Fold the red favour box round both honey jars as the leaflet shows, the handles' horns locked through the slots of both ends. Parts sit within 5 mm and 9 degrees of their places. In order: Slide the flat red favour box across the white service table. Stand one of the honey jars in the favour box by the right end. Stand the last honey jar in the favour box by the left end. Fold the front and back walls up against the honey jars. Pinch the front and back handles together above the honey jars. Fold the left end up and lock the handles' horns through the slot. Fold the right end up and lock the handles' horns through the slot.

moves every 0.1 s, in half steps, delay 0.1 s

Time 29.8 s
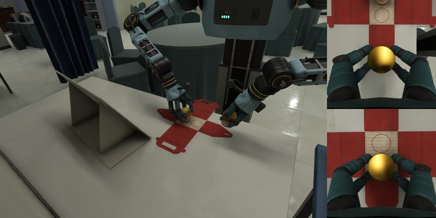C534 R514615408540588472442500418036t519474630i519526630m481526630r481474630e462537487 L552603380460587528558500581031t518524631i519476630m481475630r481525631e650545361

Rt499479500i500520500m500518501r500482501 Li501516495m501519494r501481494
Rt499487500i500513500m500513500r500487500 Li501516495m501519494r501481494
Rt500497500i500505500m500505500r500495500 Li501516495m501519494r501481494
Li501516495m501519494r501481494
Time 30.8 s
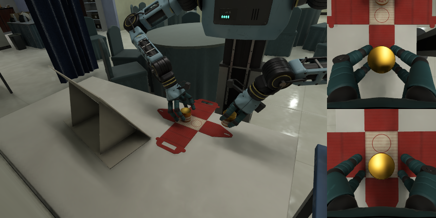C534 R514614408540587472442500418071t519457631i519544631m481542631r481457631e462537487 L552603380460587528558500581031t518524631i519476630m481475631r481525631e650545361

R492424491502500506500 Li501516495m501519494r501481494
R484420466508500512500 L497500505i501516495m501519494r501481494
R473430439513500518500 L488498511i501516495m501519494r501481494
R459456405518500524500e500512391 L464498526i501516495m501519494r501481494
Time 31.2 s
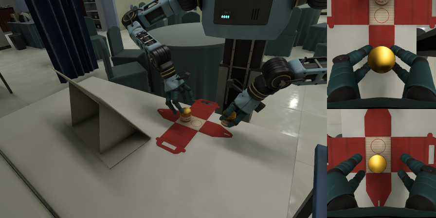C534 R511602405536590474442499418071t519457631i519544631m481542631r481457631e460533487 L552603381460587528558500581031t518524631i519476630m481475631r481525631e650545361

R451482381521500530500e511518359 L438498544i501516495m501519494r501481494
R446510366524500533500e528518342 L408502565i501516495m501519494r501481494
R446530366522500534500 L393506578500498500500i501516495m501519493r501481493
R449550379521500532500 L399514576i501516495m501519493r501481493
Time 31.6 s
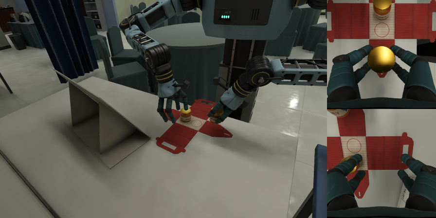C534 R502600384520597487442501418071t519457631i519544631m481542631r481457631e462536465 L540603388461588528558500581031t518524631i519476630m481475630r481525631e640550361

R455564398518500532500 L418520564i501516495m501519494r501481494
R465562427515502526500 L449522542i501516495m501519494r501481494
R477552453510502520500 L475518523i501516495m501519494r501481494
R487532477503500513500 L492510509i501516495m501519494r501481494
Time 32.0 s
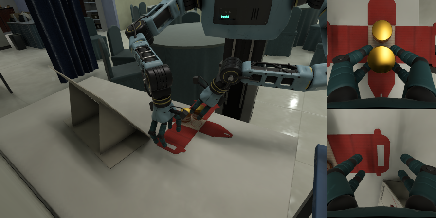C534 R494610367504600499442502419071t519457631i519544631m481543631r481457631e472539442 L526607398461588528558500582031t518524631i519476630m481475630r481525631e623557365

R495518491 Li501516495m501519494r501481494
Li501516495m501519494r501481494
Li501516495m501519494r501481494
Li501516495m501519494r501481494
